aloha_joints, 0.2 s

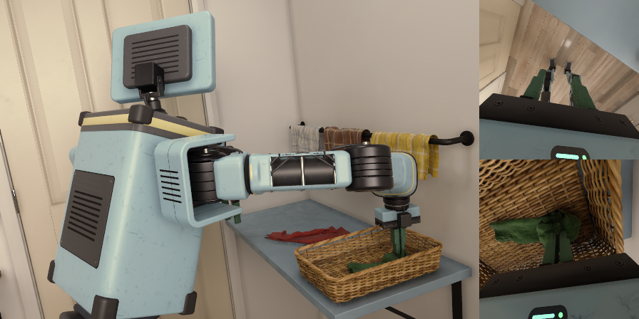R joints 110 54 -106 76 -87 73 -35, 552 -420 862, -1 0 -100, 84 -55 -1, 4. L joints 124 21 -107 123 -88 73 -87, 346 49 942, 1 0 -100, -12 -99 0, 49. Torso joints 445. Base. Camera -435 -911 1352, 65 74 -17, 73 -67 -13
[2.166, 0.366, -1.874, 2.151, -1.537, 1.275, -1.514, 0.45, 1.917, 0.934, -1.854, 1.324, -1.510, 1.270, -0.610, 0.04, 0.445, 0.000, 0.000, 0.000]

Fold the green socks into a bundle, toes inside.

[2.166, 0.366, -1.874, 2.151, -1.537, 1.275, -1.514, 0.45, 1.904, 0.927, -1.854, 1.309, -1.510, 1.259, -0.618, 0.00, 0.445, 0.000, 0.000, 0.000]
